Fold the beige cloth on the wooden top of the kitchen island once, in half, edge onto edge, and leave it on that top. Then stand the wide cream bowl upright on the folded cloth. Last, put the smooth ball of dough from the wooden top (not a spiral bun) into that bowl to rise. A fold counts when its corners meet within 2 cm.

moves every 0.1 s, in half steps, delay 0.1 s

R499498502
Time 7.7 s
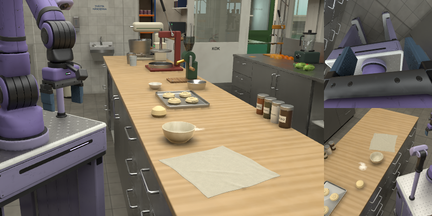C516 R432561489500600501445500416094e377448550

R511502509
R528508519500504500494
R553516533500506500500
R575522546500506500496
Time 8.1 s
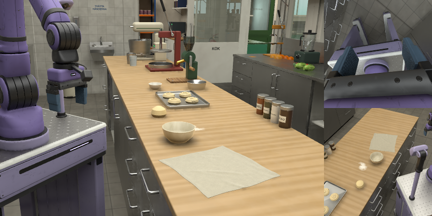C516 R439563492499600501443500418088e380449548

R587526553500508500500
R592528553498510499497
R592528553499510497500
R589528554501508498496
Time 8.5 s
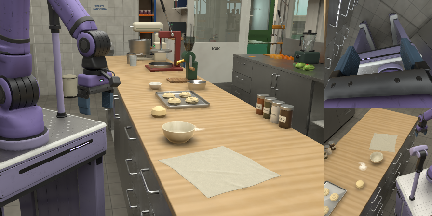C516 R460570505500600500437500422077e391450543

R589528554501508498500
R590528552501508498496
R592528553500508500500
R589526554500510500496
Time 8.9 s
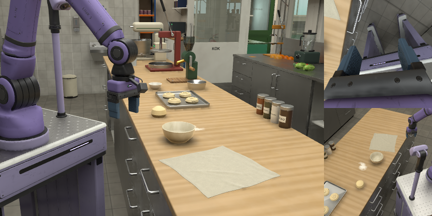C516 R478576515499600501433500426073e406455538

R589526554499510497500
R588528551499508497496
R588528551500508500500
R592528553500508500496
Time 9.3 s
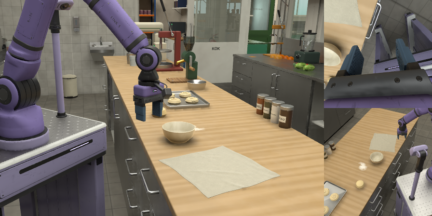C516 R498582527499600500428500431065e423461538

R590528552501508498500
R588528551499510497496
R588526551498510499500
R589526554500508500496
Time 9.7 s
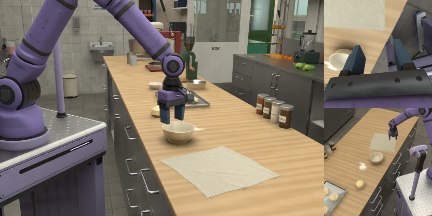C516 R520589540499600500423499436053e439470541

R588528551501508498500
R590528552499508497497
R588528551498508499500
R587528553501508498496
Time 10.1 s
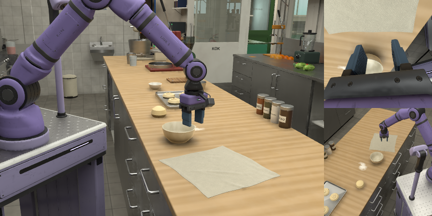C516 R537595550499600500420499441050e455483547

R588528551501510498500
R590526552500510500494
R590526552498508499500
R587526550499508497500e557582526
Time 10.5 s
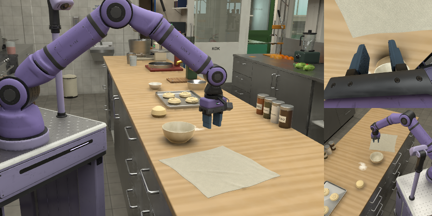C516 R557602562499600500415499447040e468499554

R576524544501508498500
R557518533
R532508521499502497500
hold
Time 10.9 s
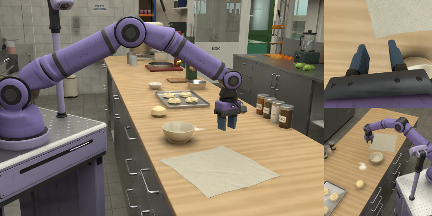C516 R570606570500600500413500450040e476512559

hold
hold
R498498499
hold
R498502499
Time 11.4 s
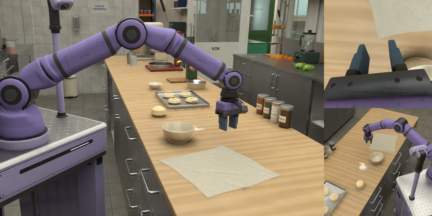C516 R570606570500600500413500450040e476512559

R499516490500502500500
R500538479
R500560468500502500500
R499572465500502500500
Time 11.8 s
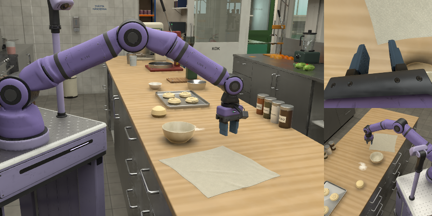C516 R571614566500600500413500451040e479517557

R500566472500502500500
R499552481500502500500
R498536492
R498526499
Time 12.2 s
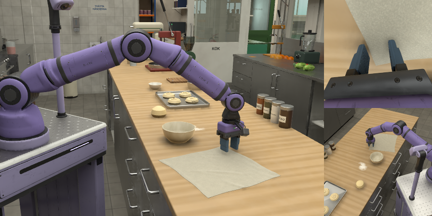C516 R571627561500600500412500453040e482524555

R499512502
R497510501
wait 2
R494510499500500500490
R490510497500500500490
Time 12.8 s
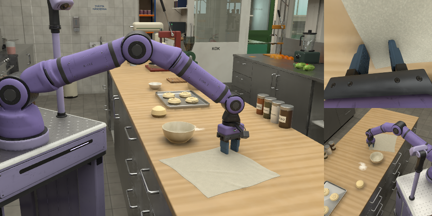C516 R571627561500600500412500453040e482525555

R489510496500500500490
R486508496500500500490
R486508496500500500490
R488508497500500500490
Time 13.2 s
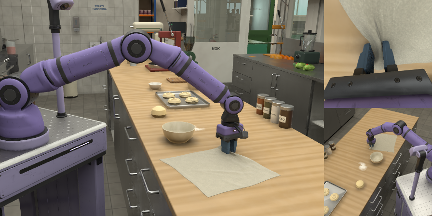C516 R570627560500600500412500453019e481523554

R487508495500500500491
R489508496500500500495
R489508496500500500495
R489502496
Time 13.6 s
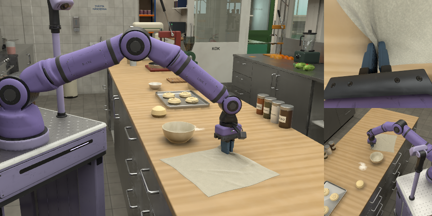C516 R568627559500600500412500452007e480521554

R481476493
R474444489
R467422485501500498500
R460418481502500497500
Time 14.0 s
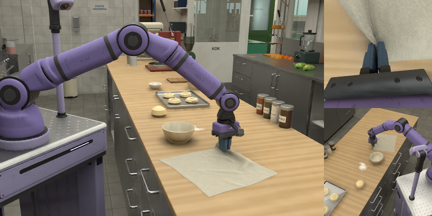C516 R564620558500600500412500452005e476511552

R454422480502500497500
R450428478503500495490
R443434474505500491500
R436446470507500488500
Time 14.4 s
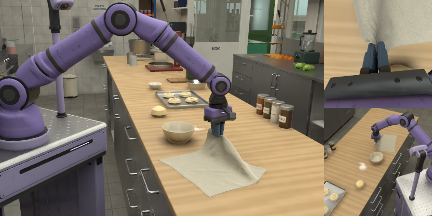C516 R553602552506600503412506453003e464493547

R430462469509500484500
R427476467508500482500
R428496468510500478500
R432518470514500476500
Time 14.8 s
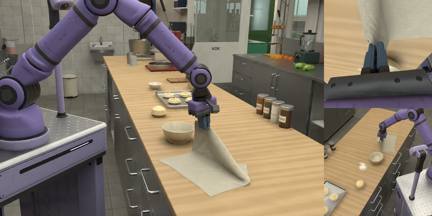C516 R540597545517598509414519453003e450480538

R436538470514500476500
R442546473514500476500
R448552477513500477500
R456554479510500478500
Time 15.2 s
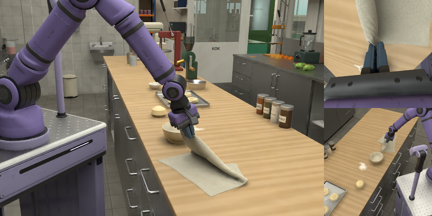C516 R525607538536591520420541457003e444480519

R461556484508500482500
R468552488509500484500
R481530493506500490500
hold
